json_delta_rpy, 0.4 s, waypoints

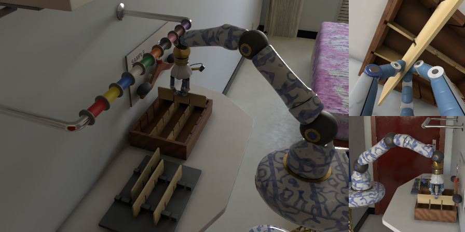R 536 -342 129, 1 0 -100, 23 97 0, 0, tips 0 -10 146, 4 4 145, -5 4 144. Base. Camera 413 858 873, 10 -81 -58, -99 -12 -1

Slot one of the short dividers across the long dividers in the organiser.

{"arm": {"position": {"x": 0.1, "y": -0.2, "z": -68.4}, "grip": 0.22, "thumb": {"thumb_x": 0.0, "thumb_y": 27.2, "thumb_z": -18.2}, "index": {"index_x": -28.6, "index_y": -18.8, "index_z": -27.7}, "middle": {"middle_x": 28.3, "middle_y": -17.9, "middle_z": -25.6}}, "base": {"forward": -0.2, "left": 0.2, "turn_left": 0.0}}
